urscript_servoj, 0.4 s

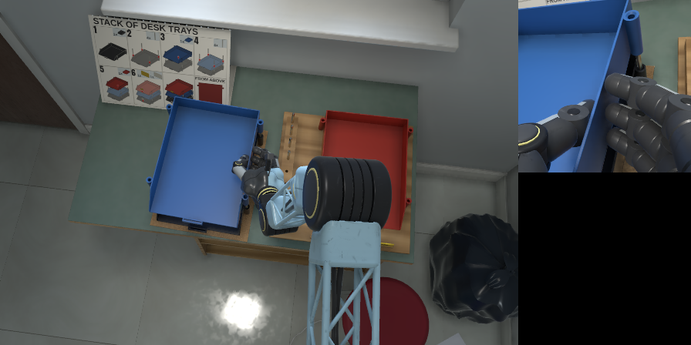R joints -8 70 12 106 -10 -46 101, 789 288 151, 69 40 -60, 25 -91 -32, 2, tips 0 -14 176, 30 9 178, 0 10 178, -30 13 178. Torso joints 752. Camera 283 157 1522, 33 7 -94, 21 -98 0
servoj([-0.1398, 1.2184, 0.2017, 1.8494, -0.1824, -0.8012, 1.7700])
rq_move(252)
set_thumb([0.000, -0.014, 0.176])
set_index([0.030, 0.009, 0.178])
set_middle([0.000, 0.010, 0.178])
set_ring([-0.030, 0.013, 0.178])
set_torso([0.752])

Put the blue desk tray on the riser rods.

servoj([-0.1326, 1.2229, 0.2069, 1.8487, -0.1926, -0.8064, 1.7763])
rq_move(243)
set_thumb([0.000, -0.017, 0.176])
set_index([0.030, 0.012, 0.178])
set_middle([0.000, 0.014, 0.178])
set_ring([-0.030, 0.017, 0.178])
